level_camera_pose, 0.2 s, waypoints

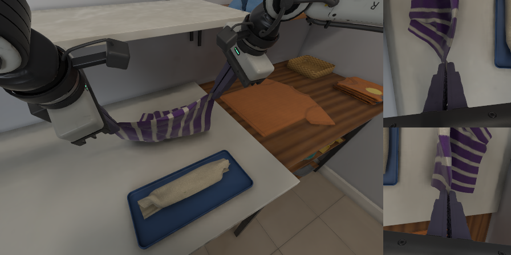R 69 255 394, -27 89 36, -40 -44 80, 3. L -179 255 258, -7 88 46, 49 43 -75, 3. Base. Head -10 45. Camera 1266, 0 71 71, 100 0 0
R517564348473589536460456580003 L455564315493588546549543425003 B500500500 E500500

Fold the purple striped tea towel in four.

R514556347471588537461454580000 L452556313492587549550546427000
